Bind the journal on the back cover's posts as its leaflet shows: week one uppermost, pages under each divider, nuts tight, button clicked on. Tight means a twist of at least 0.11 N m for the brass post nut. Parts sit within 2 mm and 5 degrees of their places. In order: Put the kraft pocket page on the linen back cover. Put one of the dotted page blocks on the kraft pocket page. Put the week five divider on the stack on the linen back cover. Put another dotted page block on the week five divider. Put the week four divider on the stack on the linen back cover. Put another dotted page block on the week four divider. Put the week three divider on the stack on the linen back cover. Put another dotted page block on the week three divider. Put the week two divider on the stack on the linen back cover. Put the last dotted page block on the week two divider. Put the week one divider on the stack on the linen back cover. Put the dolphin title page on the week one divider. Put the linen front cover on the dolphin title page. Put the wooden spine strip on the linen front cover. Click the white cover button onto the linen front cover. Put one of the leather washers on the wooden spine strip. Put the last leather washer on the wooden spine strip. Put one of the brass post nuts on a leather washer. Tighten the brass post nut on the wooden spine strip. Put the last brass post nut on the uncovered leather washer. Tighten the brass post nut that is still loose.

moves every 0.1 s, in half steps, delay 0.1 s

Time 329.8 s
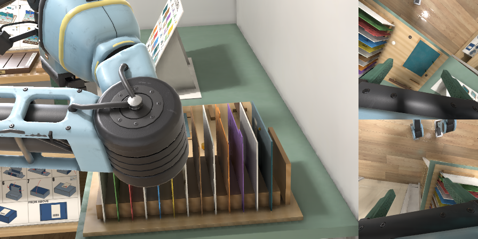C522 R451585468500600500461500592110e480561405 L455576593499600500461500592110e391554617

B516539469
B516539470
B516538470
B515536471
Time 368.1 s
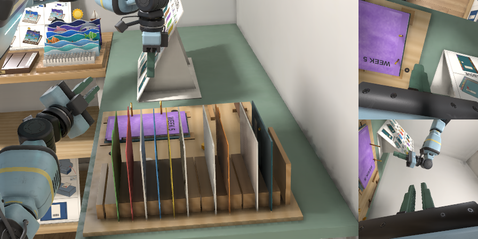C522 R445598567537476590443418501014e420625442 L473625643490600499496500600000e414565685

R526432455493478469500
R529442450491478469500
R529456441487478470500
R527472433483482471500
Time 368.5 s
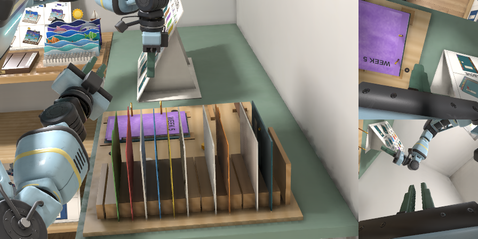C522 R452586556516476596426433495014e427612428 L473625643490600499496500600000e414565685

R528486424480484472500e460476455
R524500422478486474500e462472455
R522510421476488473500e468462455
R522518421473488475500e474454456
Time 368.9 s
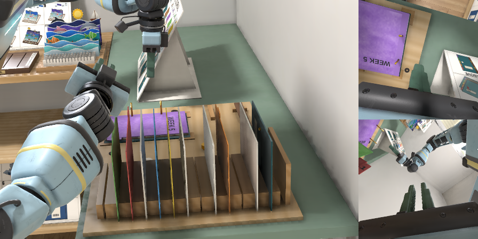C522 R458585539502491600414449497014e419604418 L473625643490600499496500600000e414565685

R522524421473490477500e477450459
R522528421473490477500
R524532423471490478500
R525536428471492478500
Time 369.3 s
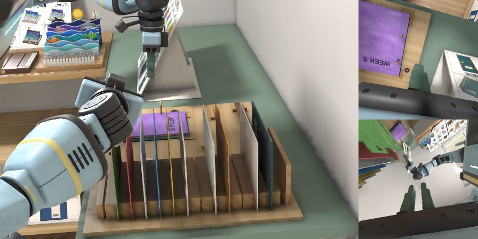C522 R463591521494513599407464499014e415594409 L473625643490600499496500600000e414565685

R526538430471492478500
R525540434469492478500
R526540439469492478500e500464485
R527542443468492479500
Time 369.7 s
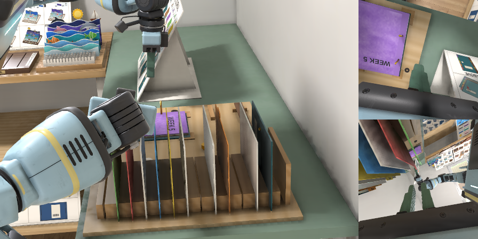C522 R469600507493536593402481500014e413586406 L473625643490600499496500600000e414565685

R525544449468492479500
R523546456468492479500
R521548466468494479500
R516536479475496485500
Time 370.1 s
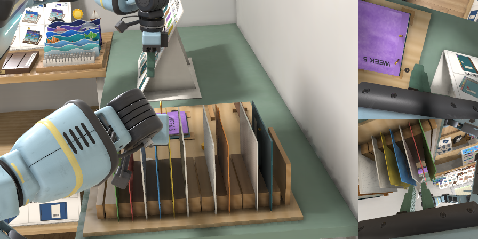C522 R474610497495558582400497497014e415583405 L473625643490600499496500600000e414565685

R506518491489498493500
hold
hold
hold
R499508510
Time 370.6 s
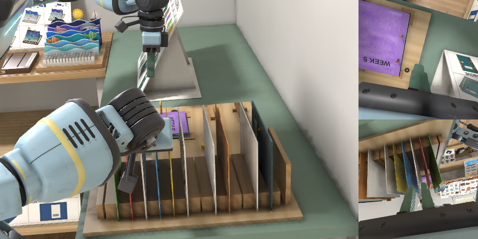C522 R475612496497561579400500496014e415583405 L473625643490600499496500600000e414565685

R501516521
R499522527
R499522529
R499522529
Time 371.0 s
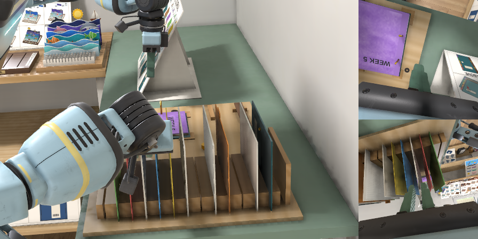C522 R475616500496561579400500496014e417587408 L473625643490600499496500600000e414565685

R500520525
R500512515
hold
hold
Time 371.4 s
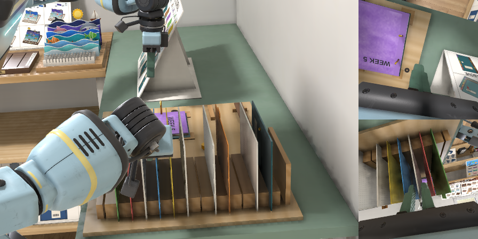C522 R475619505497561579400500496014e419590410 L473625643490600499496500600000e414565685

R498500500500500500486
hold
hold
hold
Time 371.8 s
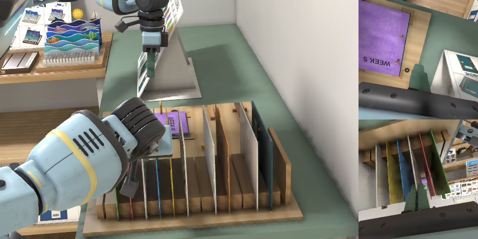C522 R474619505496561579400500496002e419590409 L473625643490600499496500600000e414565685

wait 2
R502466500
R501432504502500499500
R502414517515500500500
R501410529527500499500e508492500
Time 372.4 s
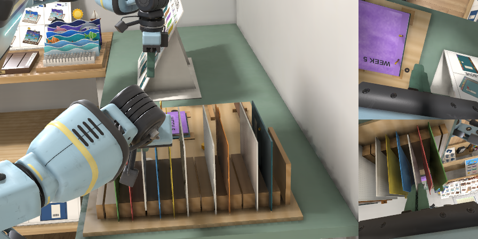C522 R474609505496560580400500496002e421588409 L473625643490600499496500600000e414565685

R499410535535500501500
R499410535537500501500
R499412535539500502500
R497414534539500502500
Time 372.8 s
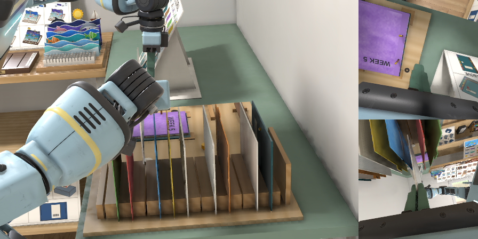C522 R474589513496538592400500496002e423590411 L473625643490600499496500600000e414565685

R495428536535502507500
R491444537533504515500
R486462538530506520500e499524512
R484478539527508523500e493524511
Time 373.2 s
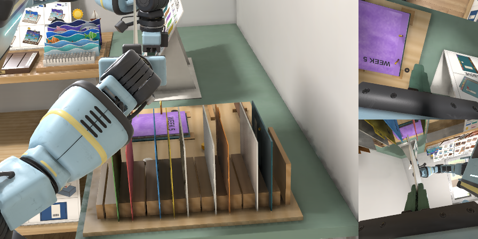C522 R473575521496512599400493497002e424596414 L473625643490600499496500600000e414565685

R479490542529508524500e490534516
R478498544529506524500
R477506548527506525500
R476510552525508525500
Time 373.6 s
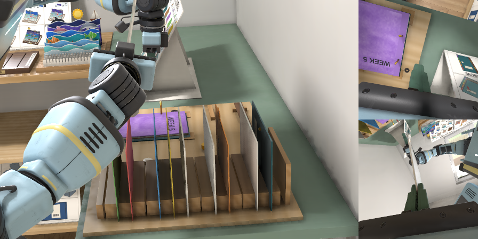C522 R468573530501492600403475499002e422604419 L473625643490600499496500600000e414565685

R476514554525510525500
R475516556524510527500
R476518560522510528500
R475520566519510530500
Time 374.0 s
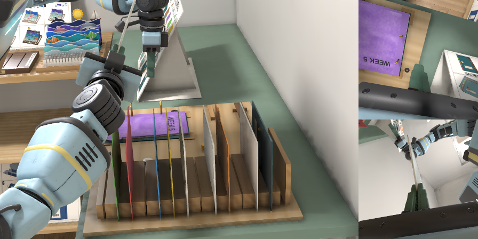C522 R463576543512475596411455500002e420614426 L473625643490600499496500600000e414565685

R474522570517512529500
R474526570517514529500e546504537
R475530566513514530500e539518551
R475536566511514532500e524534566
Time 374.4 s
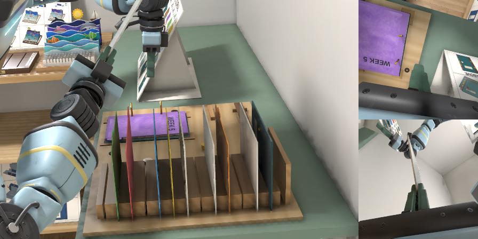C522 R456581558528467590423436501002e428617435 L473625643490600499496500600000e414565685

R476548562506516533500e502548573
R482556555506518533500e477558575
R489564551506516533500e457560572
R494568548504516532500
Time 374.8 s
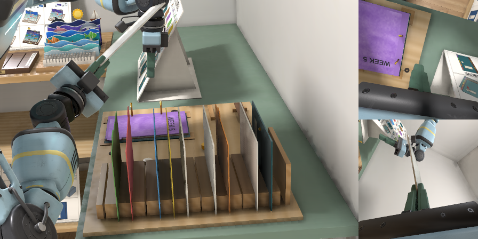C522 R452592571547472584442419505002e424629451 L473625643490600499496500600000e414565685

R496570547504516532500
R499572545504516532500
R501574544504516532500
R501574544504516534500
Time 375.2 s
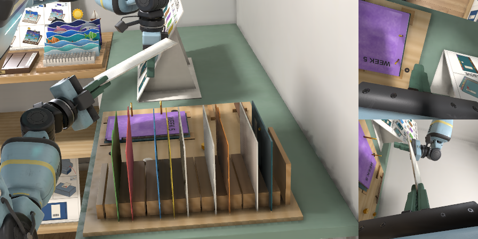C522 R451608581562483577464407509002e411638466 L473625643490600499496500600000e414565685

R501572546504516534500
R499570545504514534500
R499568545502514533500
R500560541503514530500
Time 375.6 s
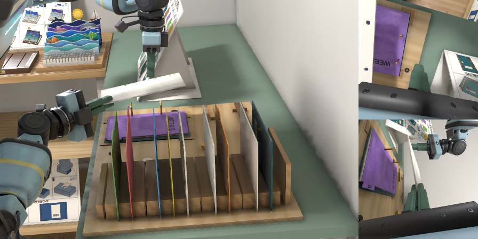C522 R451623591573499568491401509002e400641480 L473625643490600499496500600000e414565685

R500536525501508519500
R500512508500502506500
hold
hold
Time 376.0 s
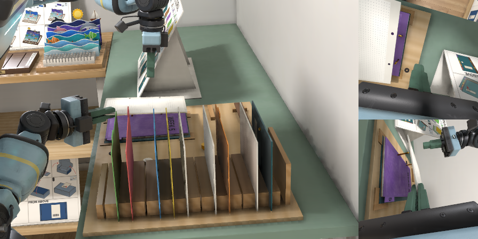C522 R451630596576507564502400509002e397641485 L473625643490600499496500600000e414565685

R501504513498500500500
R500508523496500499500
R500510516
R500512506
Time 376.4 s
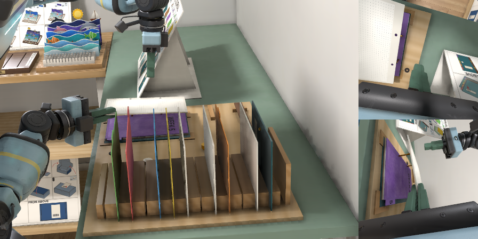C522 R451631599576508564502401510002e397641488 L473625643490600499496500600000e414565685

R500512500
R500512500500500500500
R500512500498500500500
R500512500496500501500
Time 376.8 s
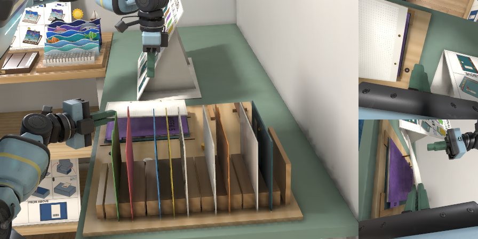C522 R451634599576509564502401511002e397641488 L473625643490600499496500600000e414565685

R500514500494500500500
R500514500494500500500
R500514502496500501500
R500512502496500501500
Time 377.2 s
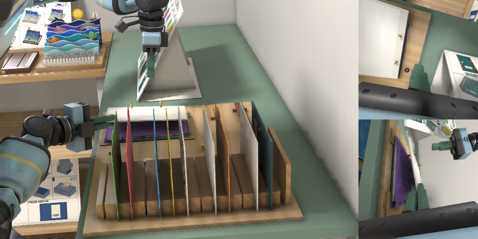C522 R451637599576512564503401515002e397641488 L473625643490600499496500600000e414565685

R500508500
hold
hold
hold
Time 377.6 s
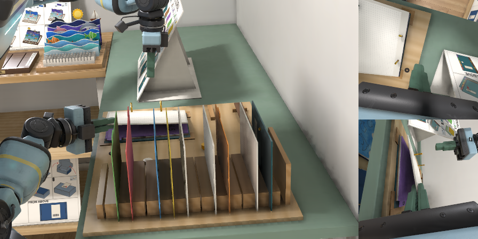C522 R451638599576513564503401517002e397641488 L473625643490600499496500600000e414565685

R500500500500500500532
hold
hold
hold
hold
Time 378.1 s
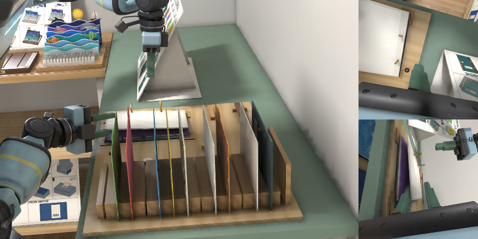C522 R451638599576513564503401517034e397641488 L473625643490600499496500600000e414565685

hold
R491500487
R476498463
R468492446499498496500e488502441
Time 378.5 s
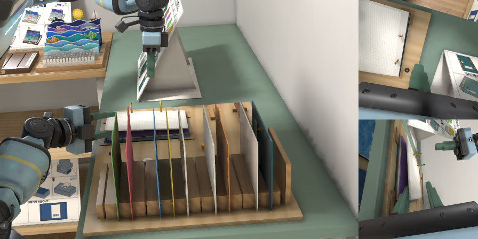C522 R450638597576513564503401517034e395642484 L473625643490600499496500600000e414565685

R469480443501492488500
R478462447501488480480
R487444453503484472500
R494430459504480468500
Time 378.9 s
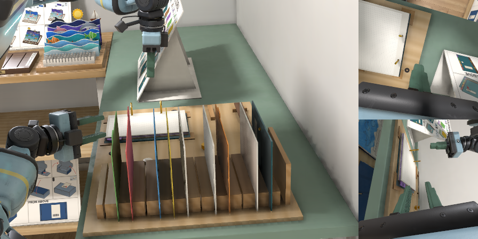C522 R444632585572505569491402516017e397640469 L473625643490600499496500600000e414565685

R500420461502478468500
R506414462502478468500
R509412463502478468500
R511412464502480468500
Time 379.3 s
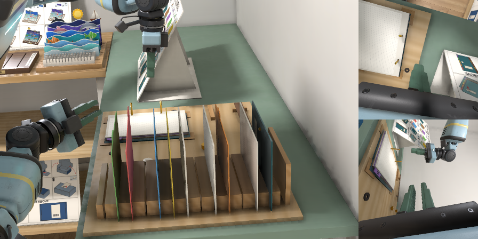C522 R444615576559487580465407510014e409635454 L473625643490600499496500600000e414565685

R513410464500480467500
R518412461498478468500
R523418456498478468500
R527426451498478468500
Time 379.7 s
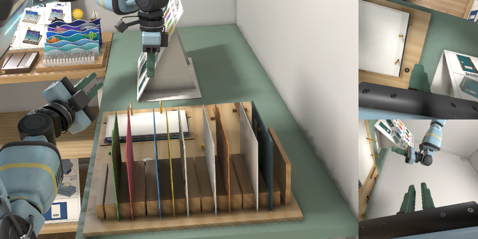C522 R448596568541475588443418503014e425623441 L473625643490600499496500600000e414565685

R530436446495478470500
R530452440491480471500
R521470435488482472500
R513486431486484476500e435506465
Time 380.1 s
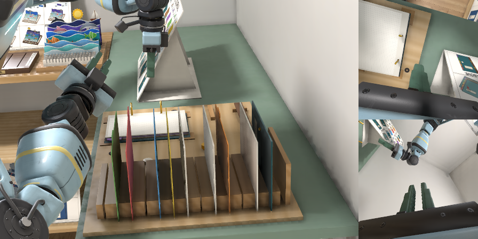C522 R455583555520473594426433497014e423613428 L473625643490600499496500600000e414565685

R510498422482486475500e438496461
R505504415480486472500e445478457
R501512414478486474500
R501520416475488475500
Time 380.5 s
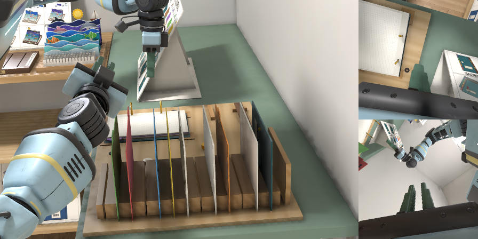C522 R457583537506484599415448496014e411609418 L473625643490600499496500600000e414565685

R500526419473488475500
R501530424473488477500
R502532428471490478500e479438460
R505536431471492478500e485436463
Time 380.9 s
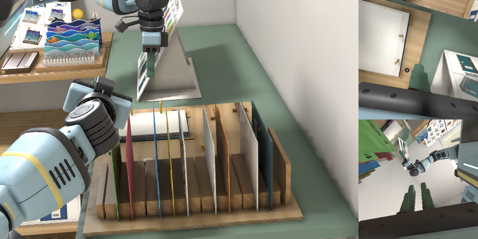C522 R457589519496504600407464498014e405597409 L473625643490600499496500600000e414565685

R506538436471492478500e490442473
R509542442470492480500e493450478
R509542449468492481500
R510542453466492481500
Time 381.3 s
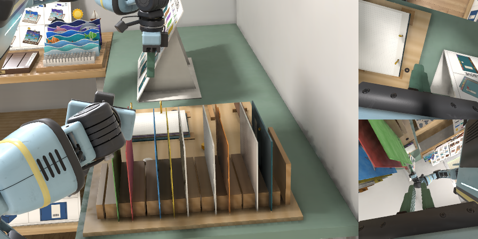C522 R459598506493528596402479499014e403585403 L473625643490600499496500600000e414565685

R510542461468492481500
R508544467468494481500
R507544473468494481500
R505540481470496482500
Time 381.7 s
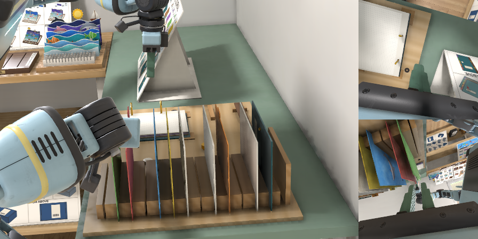C522 R461608497494552585400493497014e404580402 L473625643490600499496500600000e414565685

R503522488480498489500
R501506496
hold
hold
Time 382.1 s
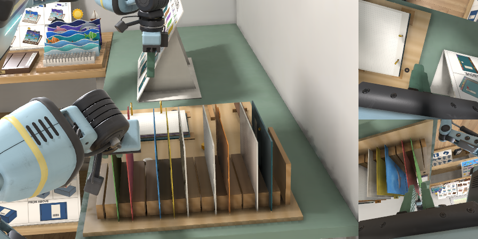C522 R462612495496561579400500496014e405579401 L473625643490600499496500600000e414565685

R498510510
R497520520
R497522526
R499522527
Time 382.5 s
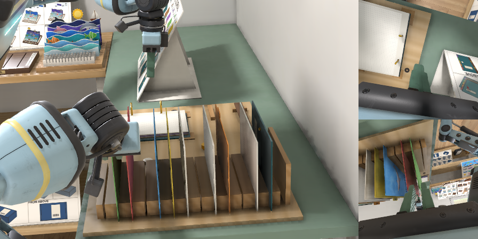C522 R461614498496561579400500496014e406584403 L473625643490600499496500600000e414565685

R499522527
R499520527
R500512516
hold
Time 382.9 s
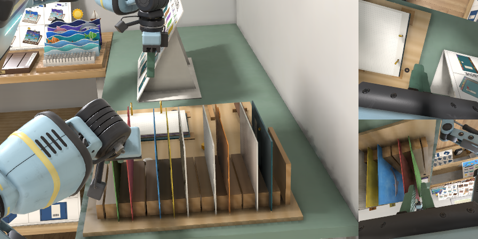C522 R461619504496561579400500495014e408590406 L473625643490600499496500600000e414565685

R500500500
R500500500500500500486
hold
hold
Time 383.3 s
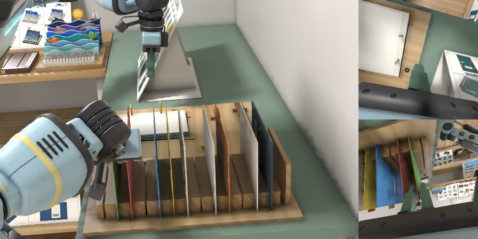C522 R461619504496561579400500495002e408590406 L473625643490600499496500600000e414565685

hold
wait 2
R502468500
R501434504502500499500
R500414515515500500500
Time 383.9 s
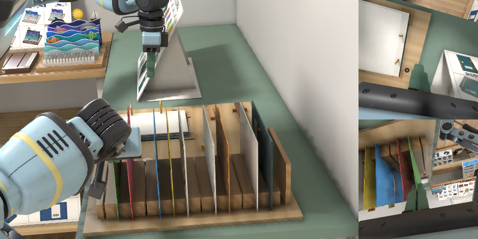C522 R461614504496561579400499495001e410588406 L473625643490600499496500600000e414565685

R499410527527500501500
R499410535535500501500e507506506
R499410537537500499500
R499412535537500501500
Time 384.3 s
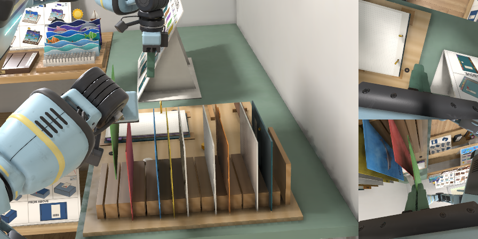C522 R461595510496544590400500496001e412589407 L473625643490600499496500600000e414565685

R499416535536500503500
R500428531535502507500
R499446527533504515500
R500466523530506520500
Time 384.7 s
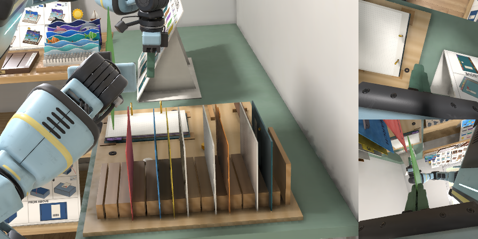C522 R461578517496519598400496496001e414597411 L473625643490600499496500600000e414565685

R501480521527506523500
R502490523527506525500
R503498528527506525500
R503506530526508527500e488540524
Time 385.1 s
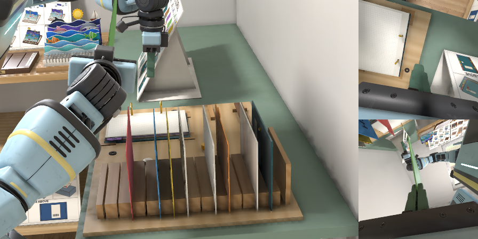C522 R461574522499498600402478498001e412605416 L473625643490600499496500600000e414565685

R504510534524508527500e487540526
R505514538524510527500e488542530
R506518543522510526500
R504520549522510528500
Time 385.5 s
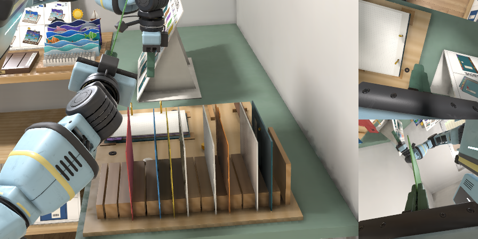C522 R462576531508481598409459499001e410614422 L473625643490600499496500600000e414565685

R503520554519512530500
R499522560517514529500
R499522562515514529500
R497522559512512528500
